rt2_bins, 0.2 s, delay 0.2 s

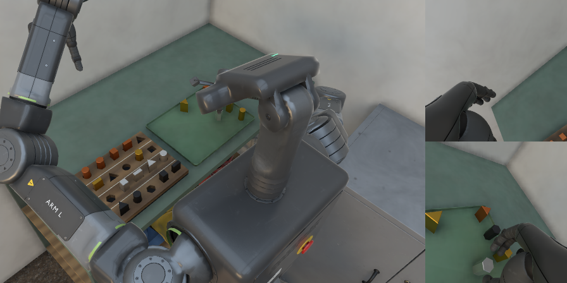R 471 -414 74, -1 0 -100, 65 -76 -1, 40, tips 15 20 124, 24 74 125, 6 74 125, -10 41 65, -21 39 59. L 565 50 454, 0 0 -100, -100 0 0, 96, tips 15 12 123, 21 -106 124, 4 -106 125, -13 -107 122, -28 -104 102. Base. Camera -172 323 992, 44 -49 -75, -69 -72 7

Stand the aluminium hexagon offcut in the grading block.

0 128 128 118 127 126 130 212 128 134 128 128 123 128 128 122 128 128 128 128 128 128 128 128 128 128 128 128 128 0 128 128 128 128 128 128 128 128 128 128 128 128 128 128 128 128 128 128
